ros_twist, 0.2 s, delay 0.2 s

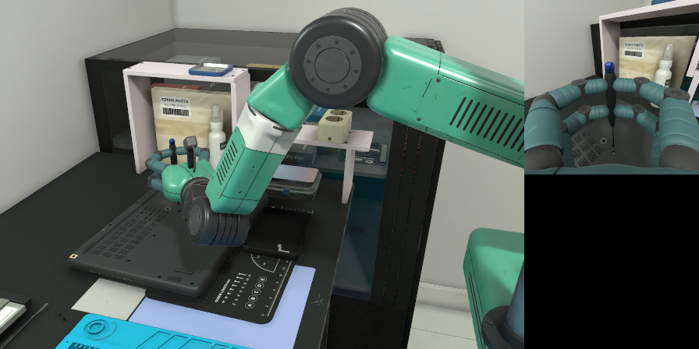R 288 697 920, 76 65 1, 65 -76 0, 5, tips 18 -11 130, 18 10 130, -18 10 130, -18 -11 130. Camera -444 314 1280, 87 24 -44, 27 -96 0

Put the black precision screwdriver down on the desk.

twist: {linear: {x: -0.009, y: 0.005, z: 0.002}, angular: {x: -0.01, y: 0.01, z: 1.11}}
gripper: {position: 0.000}
thumb: {thumb_x: 0.000, thumb_y: 0.000, thumb_z: 0.000}
index: {index_x: 0.000, index_y: 0.000, index_z: 0.000}
middle: {middle_x: 0.000, middle_y: 0.000, middle_z: 0.000}
ring: {ring_x: 0.000, ring_y: 0.000, ring_z: 0.000}
